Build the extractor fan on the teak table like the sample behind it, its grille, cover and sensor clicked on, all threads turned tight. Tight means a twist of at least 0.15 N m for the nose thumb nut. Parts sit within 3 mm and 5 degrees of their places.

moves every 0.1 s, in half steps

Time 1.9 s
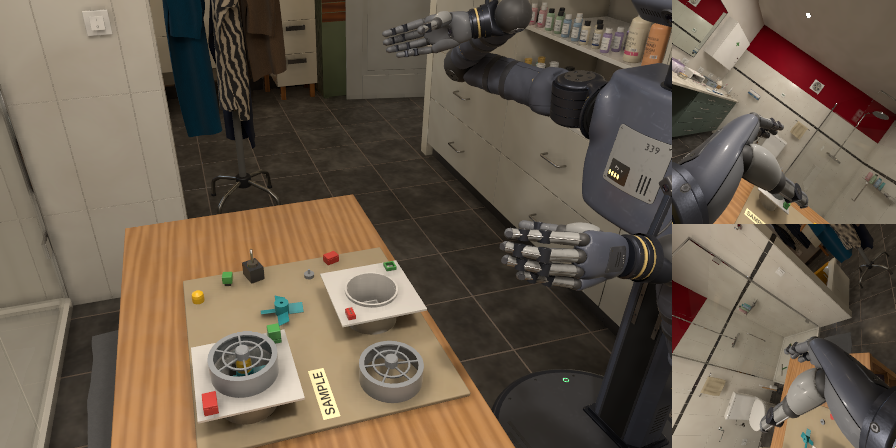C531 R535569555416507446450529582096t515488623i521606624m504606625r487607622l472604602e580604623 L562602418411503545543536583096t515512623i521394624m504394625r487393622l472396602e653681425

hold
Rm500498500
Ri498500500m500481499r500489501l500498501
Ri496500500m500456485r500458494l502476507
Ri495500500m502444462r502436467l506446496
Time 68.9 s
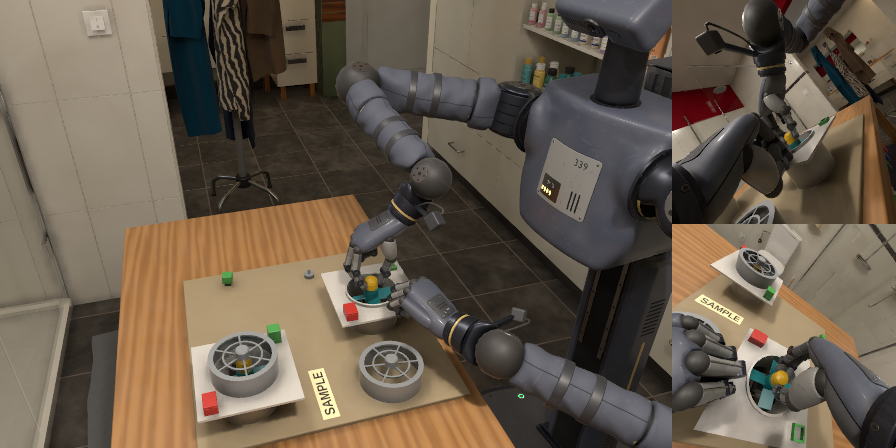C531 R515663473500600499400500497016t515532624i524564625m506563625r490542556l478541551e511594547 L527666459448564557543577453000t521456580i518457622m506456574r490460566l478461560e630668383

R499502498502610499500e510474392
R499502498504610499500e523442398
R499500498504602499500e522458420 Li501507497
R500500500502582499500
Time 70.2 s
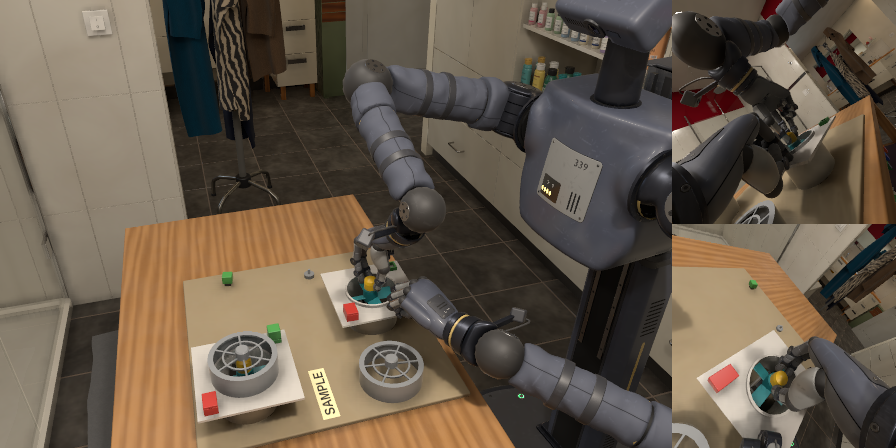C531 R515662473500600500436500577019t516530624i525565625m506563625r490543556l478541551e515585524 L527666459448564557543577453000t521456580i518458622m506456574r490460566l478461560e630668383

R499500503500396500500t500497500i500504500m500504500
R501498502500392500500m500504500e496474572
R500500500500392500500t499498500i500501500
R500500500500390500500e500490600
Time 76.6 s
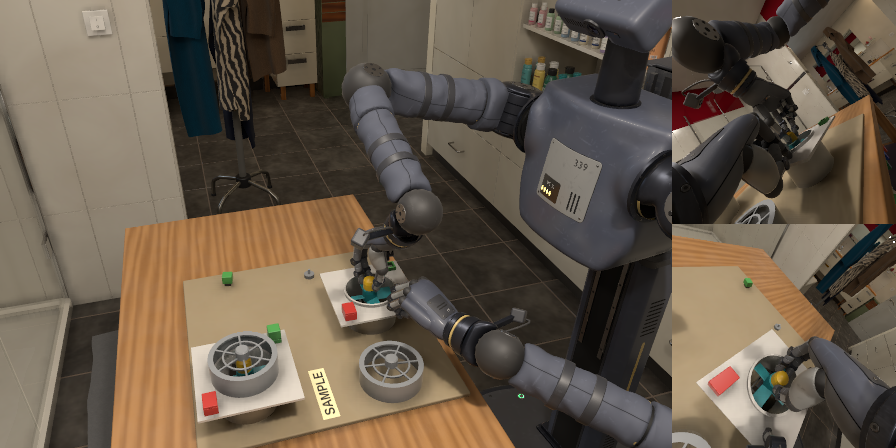C531 R515663473499600500448500585016t514532624i524563625m505562624r490543556l478542551e514587523 L527666459449564557543577453000t521456580i517452624m506456574r490460566l478461560e630668383

hold
hold
R500500500t505518494
Rt502509498i499494499m500496499
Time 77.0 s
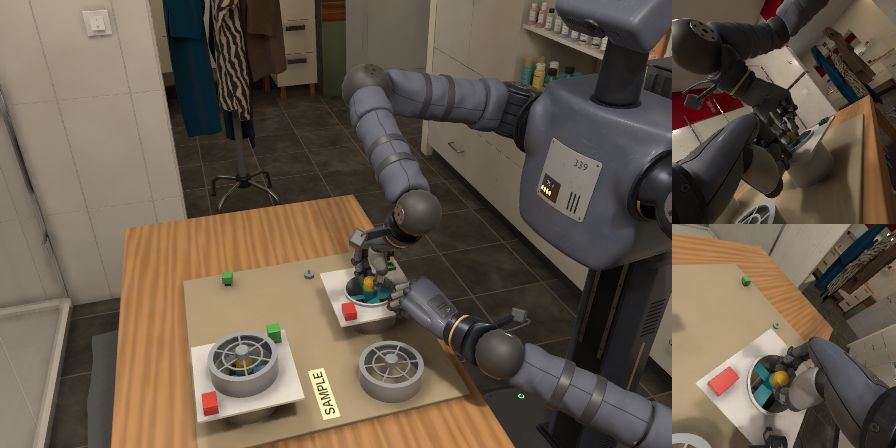C531 R515663473500600500448500585016t515532624i524563625m505562624r490543556l478542551e514588523 L527666459449564557543577453000t521456580i517452624m506456574r490460566l478461560e630668383

R500500500500490500500t499500500i500501500m500501500
R500500500500454500500t500498500i500502500m500502500
R501500502500414500500t500497500i500503500m500503500e498472537
R501498502500396500500t500496500i500503500m500504500
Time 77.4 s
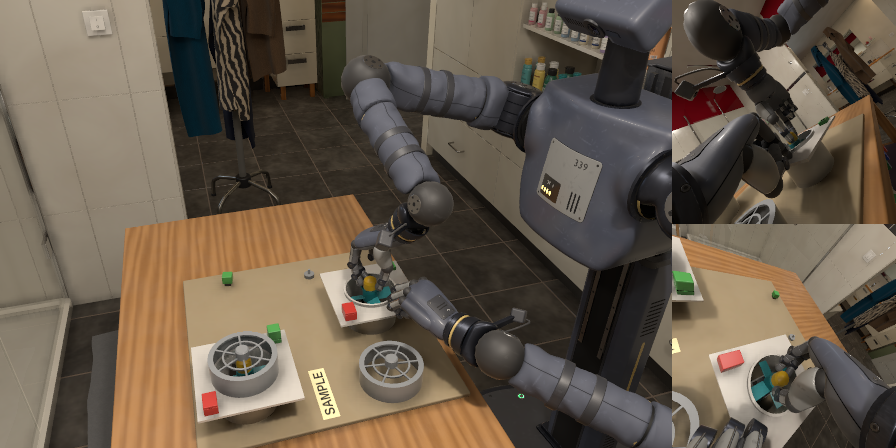C531 R515663473500600500416500554022t514529624i524566626m505566625r490543556l478542551e514585527 L527666459449564557543577453000t521456580i517452624m506456574r490460566l478461560e630668383

R501498502500392500500i500503500
R501500502500392500500e497482586
R501500502500390500500t500498500r500499502l500499501
R501498502500390500500t501498500i499501500m501501500r500498506l501498505e506494611
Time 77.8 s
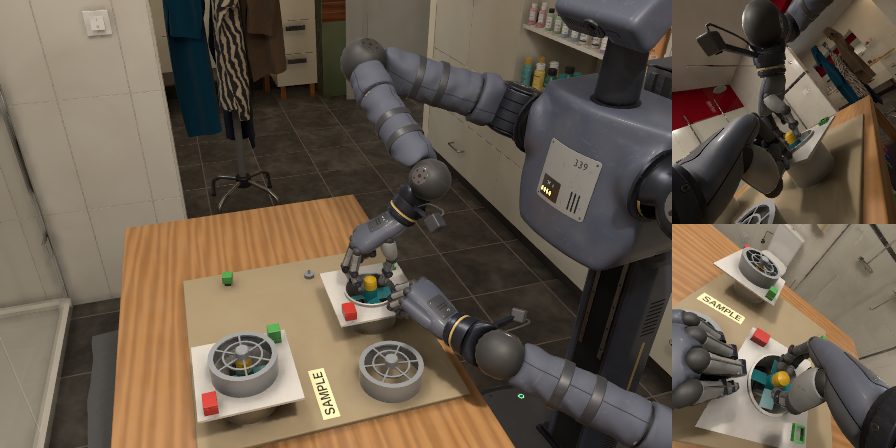C531 R515663473500600501403500474027t514526624i524569626m505568625r490543557l478541551e514581545 L527666459449564557543577453000t521456580i517452624m506456574r490460566l478461560e630668383

R499498503500392500500r500498504l501499504
R499500503499398498500r500498506l501499506e518500596
R498500501499404498500m500501501r500499505
R497498499497422499500r500499505l500499504e517482541
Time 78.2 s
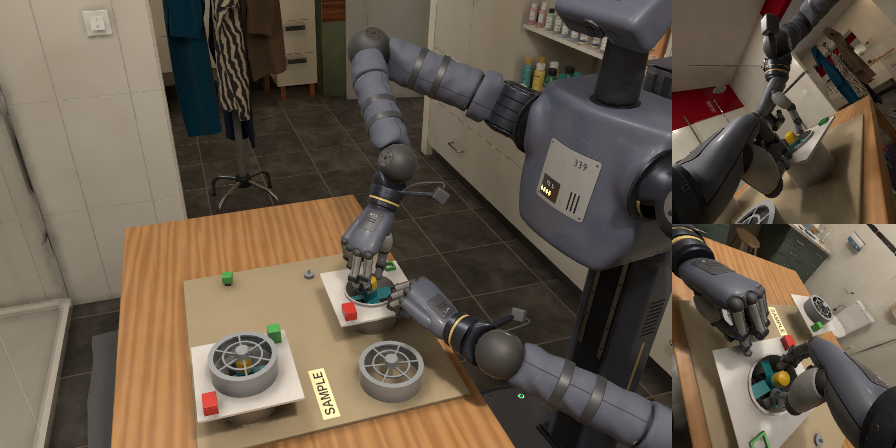C531 R515663473500600501448501415029t515525624i524569626m506569625r490540564l478539558e518580565 L527666459449564557543577453000t521456580i517452624m506456574r490460566l478461560e630668383

R497500499497442499500r500500502l500500502e516466509
R498500501500454500500r500500502
R498498501500458500500r500500501l501500501
R497498499500458500500e499500504 L500500500
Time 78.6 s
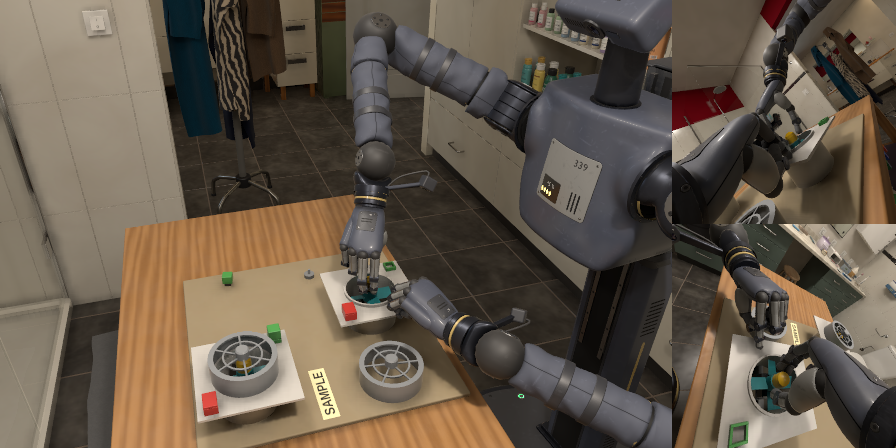C531 R515663473500600501481501402030t515525624i524569626m506570626r490540566l479539559e521573565 L527666459448564557543577453000t521456580i517452624m506456574r490460566l478461560e630668383

R497500499500456500500e487546522
R498502501500452500500e481576530
R498502501500450500500e482586526
R500500500500448500500e484582514
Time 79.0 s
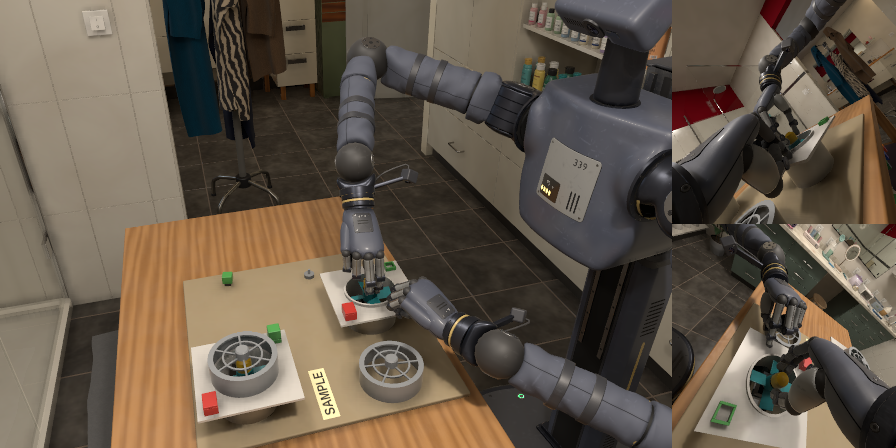C531 R515663473500600501517501401030t515525624i524569626m506570626r490540566l479539560e517587570 L527666459449564557543577453000t521456580i517452624m506456574r490460566l478461560e630668383

R500500500500440500500e484584504
R500500500500420500500e481588477
R498502501500402500500
R499500498500394500500
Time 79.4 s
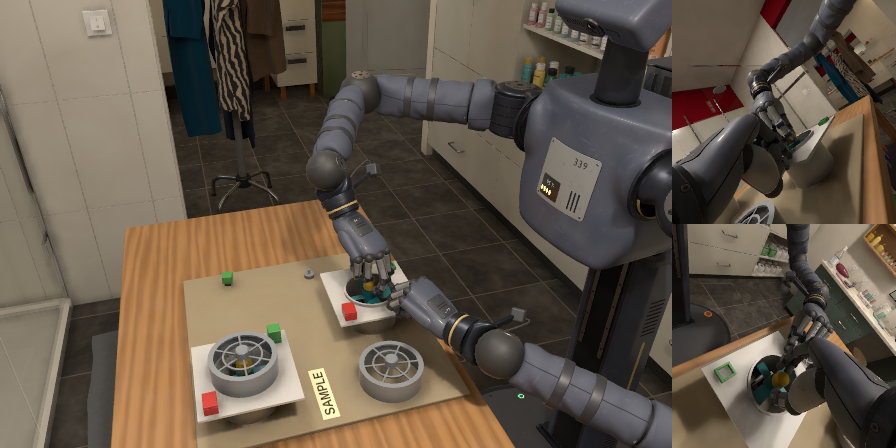C531 R515663473500600500572500431030t515525624i524569626m506570626r490540566l479539560e513604565 L527666459449564557543577453000t521456580i517452624m506456574r490460566l478461560e630668383

R501498497500390500500e484516408
R501500497500390500500
R499500498500396500500e494492402
R500500500501414502500
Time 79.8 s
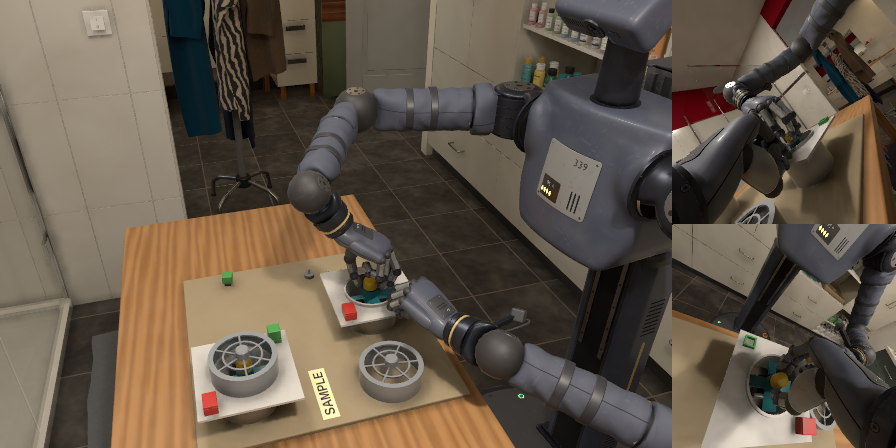C531 R515663473501600499600499503030t515525624i524569626m506570626r490540566l479539560e510606545 L527666459449564557543577453000t521456580i517452625m506456574r490460566l478461560e630668383

R500498500501440502500e501486444
R500500500503470501500
R498500501
hold
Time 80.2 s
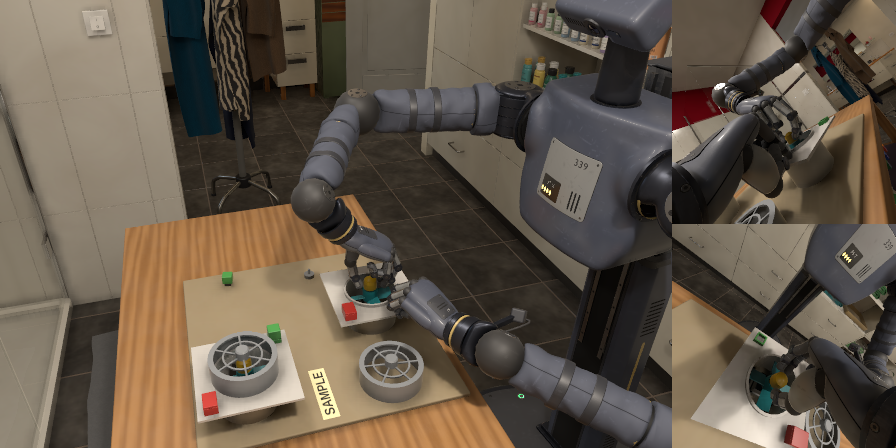C531 R515663473501600500597499523030t515525624i524569626m506570626r490540566l479539560e510604537 L527666459449564557543577453000t521456580i517452625m506456574r490460566l478461560e630667383

hold
R498498501t500504501i500494500m500494500
R498498501500502500500
Rt500505500i500494500m500494500
R498500501t500506500i500494500m500494500
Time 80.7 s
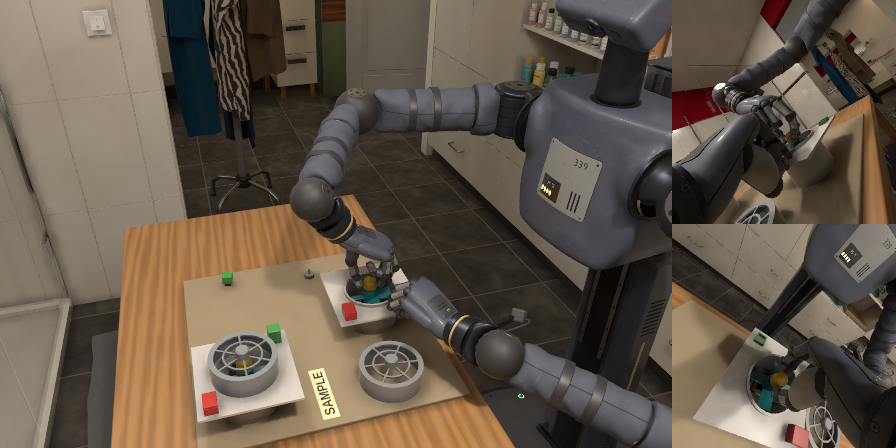C531 R515662473500600500598499522021t515528625i524564626m506564626r490540566l479539560e510604538 L527666459449564557543577453000t521456580i517452625m506456574r490460566l478461560e630668383

Rt500503500i500499500m500494500
R500500500500508500500t501508498i499495498m500496498r500500499l500500499
R500502500501546502500t501516495i499492497m500494496r500500497l500500497 Li500499500
R501504502499586503500t502520493i499491497m500492495e499498573
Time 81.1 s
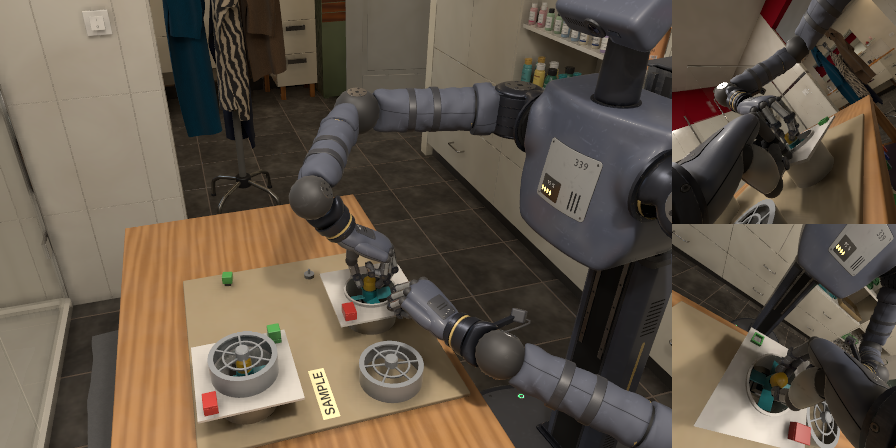C531 R514663473500600501600500507018t515530625i524562625m506562626r490540565l479539559e510605541 L527666458448564557543577453000t521456580i517452624m506456574r490460566l478461560e630668383

R499502503498604501500t502520493i499491497r500500497
R499502503497608499500t503520493i498489497m499490496r500500497l501501497
R501502502500610500500i498489496e517488600
R501500502500608500500r500500497e521472588
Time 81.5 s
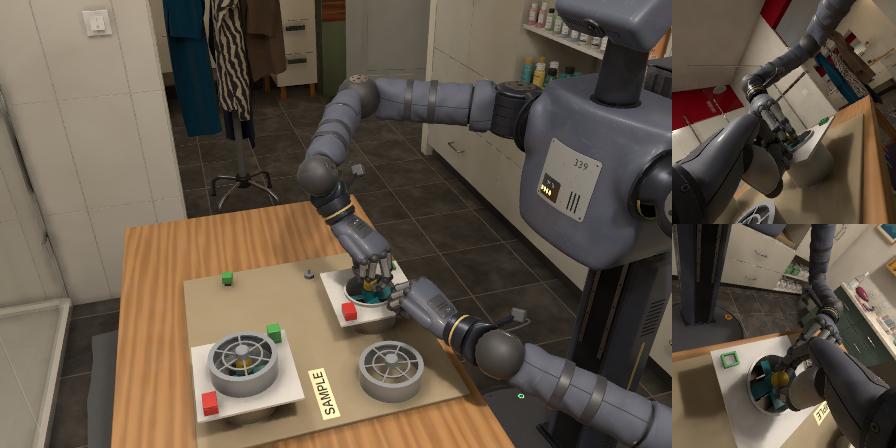C531 R515663473500600501574501433016t514531624i525562626m506563625r490540561l479540555e512603562 L527666459449564557543577453000t521456580i518454624m506456574r490460566l478461560e630667383

R500500500498594501500t504519493r500500497l500500498e521460563 Li499497501
R500500500498582501500e519448542
R500500500498576501500r500501497l500500498 Li499496501
R500500500500566500500
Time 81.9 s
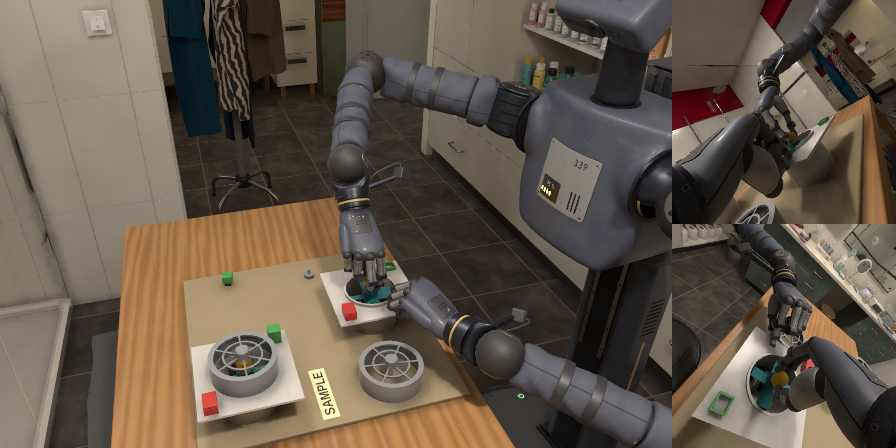C531 R515663473500600500517500401016t515531624i525562625m506562625r490540558l479540553e517593572 L527666459449564557543577453000t521456580i517452625m506456574r490460566l478461560e630668383

R500500500500558500500e509448497
R502500499500556500500r500501499l500501499e508448487
R503500501500556500500 Li499496501
R502500499500560500500
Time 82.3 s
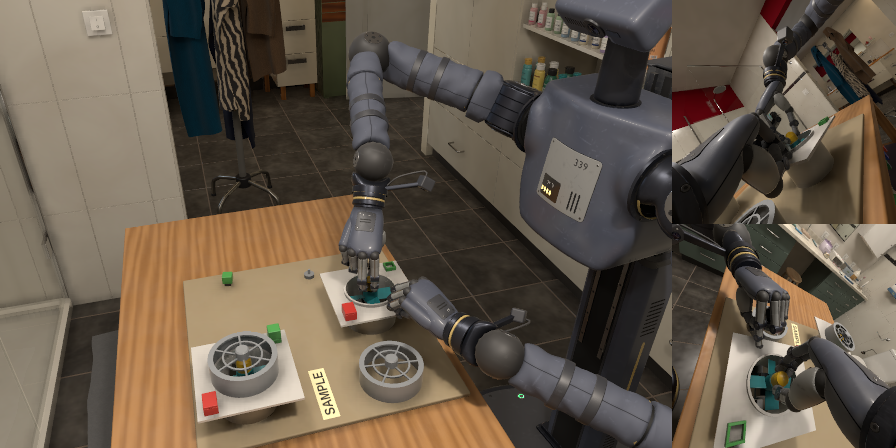C531 R515663473500600500480500402016t515531624i525562625m506562625r490541557l479541552e518584571 L527666459449564557543577453000t521456580i517453624m506456574r490460566l478461560e630668383

R500500500500564500500r499501499l500501499
R500500500500568500500e488512472 Li499496501
R499500498500582500500
R499500498500596500500e480502422
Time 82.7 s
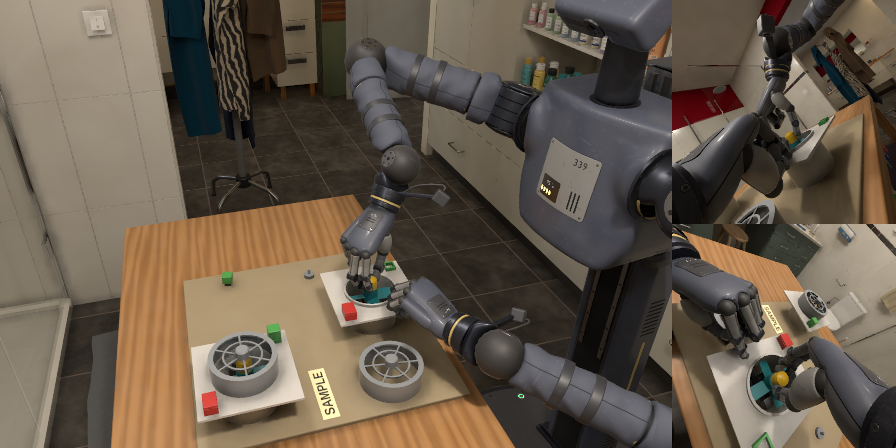C531 R515663473500600500428500430016t515531624i525562625m506562625r490542556l478542551e515587565 L527666459449564557543577453000t521456580i517452625m506456574r490460566l478461560e630668383

R499500498500604500500 Li500498501
R499500498500608500500e487500388 Li500499500
R499500498500610500500t505520494r500501500 Li500501500
R501500497502610499500e499514396
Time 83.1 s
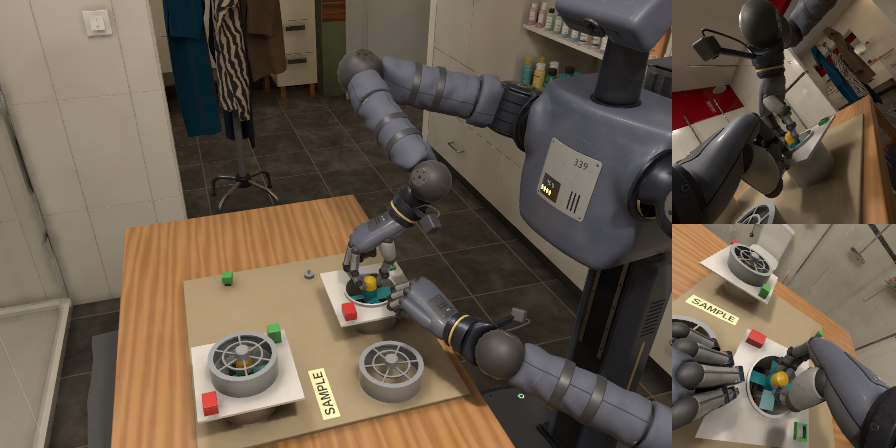C531 R515663473500600499400500503016t515531624i525562625m506562625r490542556l478542551e512587543 L527666459449564557543577453000t521456580i517451625m506456574r490460566l478461560e630667383

R501500497502610499500e506512404
R501502497502610499500e517482411
R500502500502596499500e521470429
R499500498502576499500
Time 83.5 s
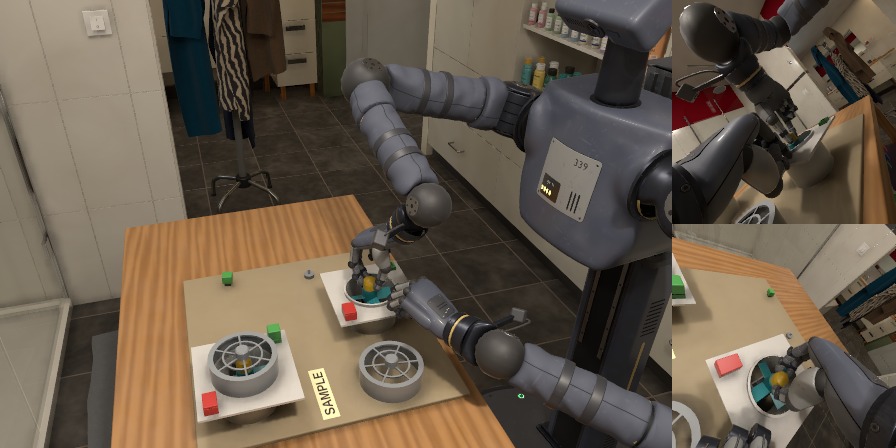C531 R515663473499600500432499573016t515531624i525562625m506562625r490543556l478542551e514585525 L527666459448564557543577453000t521456580i517452625m506456574r490460566l478461560e630668383

R499500498499546498500
R500500500499518498500
hold
hold
